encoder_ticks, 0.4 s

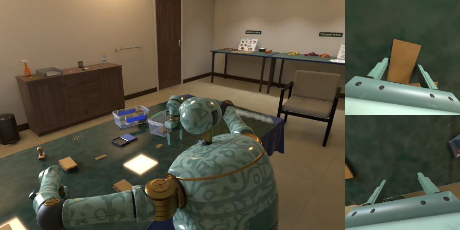R joints 123 40 -86 106 -119 123 20, 521 -170 182, 0 0 -100, 7 -100 0, 80. L joints 109 65 -101 84 120 -95 96, 573 448 12, 1 0 -100, 75 -66 0, 75. Torso joints 149. Base. Camera -340 601 800, 70 -61 -38, -66 -75 -1
3443,2502,1066,3252,692,3449,2280,80,3293,2785,899,2999,3415,965,3138,75,149,0,0,2048

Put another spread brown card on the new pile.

3443,2502,1066,3252,692,3449,2280,80,3294,2783,899,2997,3417,963,3138,58,149,0,0,2048
